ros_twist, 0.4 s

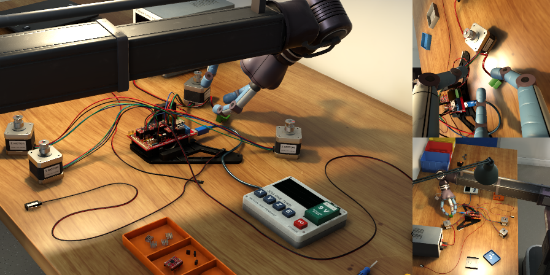R 28 823 47, -61 -33 -72, 63 35 -69, 42, tips 0 -34 147, 23 13 146, -23 13 146. Camera 882 102 589, -68 55 -49, 61 79 4

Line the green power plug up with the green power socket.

twist: {linear: {x: 0.000, y: 0.000, z: -0.013}, angular: {x: 0.00, y: 0.00, z: 0.00}}
gripper: {position: 0.042}
thumb: {thumb_x: 0.000, thumb_y: 0.000, thumb_z: 0.000}
index: {index_x: 0.000, index_y: 0.000, index_z: 0.000}
middle: {middle_x: 0.000, middle_y: 0.000, middle_z: 0.000}
